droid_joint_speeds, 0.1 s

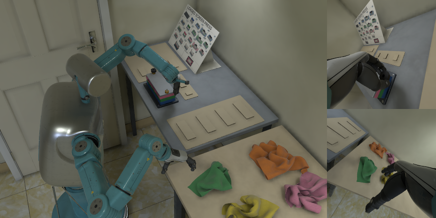R joints 123 84 -74 123 86 -87 39, 474 -370 194, 0 0 -100, 100 0 0, 96, tips 15 -12 123, 21 106 124, 4 106 125. L joints 136 22 -119 89 89 -98 127, 600 210 116, 0 0 -100, -34 -94 0, 26, tips 15 -25 124, 24 -66 126, 6 -66 125. Torso joints 158. Base. Camera 273 -1202 1318, 13 72 -68, 98 -20 -2

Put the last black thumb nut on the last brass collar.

[0.00, 0.00, 0.00, 0.00, 0.00, 0.00, 0.00, 0.00, 0.000, 0.000, 0.000, 0.000, 0.000, 0.000, 0.000, 0.000, 0.000, 0.06, -0.01, 0.01, -0.11, 0.27, -0.40, 0.45, 0.89, 0.000, 0.000, 0.000, 0.000, 0.000, 0.000, 0.000, 0.000, 0.000, 0.000, 0.000, 0.000, 0.00]
